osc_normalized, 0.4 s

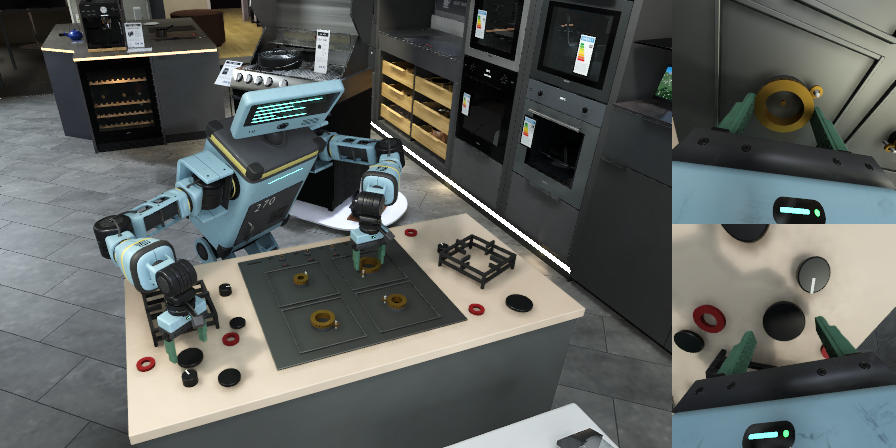R 416 -610 915, -1 -1 -100, 7 -100 1, 83. L 527 -6 902, 0 -1 -100, -43 -90 0, 76. Base. Camera 1318 -1127 1812, -55 67 -49, 77 64 0

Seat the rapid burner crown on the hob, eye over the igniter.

[-0.003, -0.003, -0.143, 0.009, -0.009, 0.014, -0.51, 0.000, 0.000, 0.000, 0.000, 0.000, 0.000, -0.16, 0.000, 0.000, 0.000]
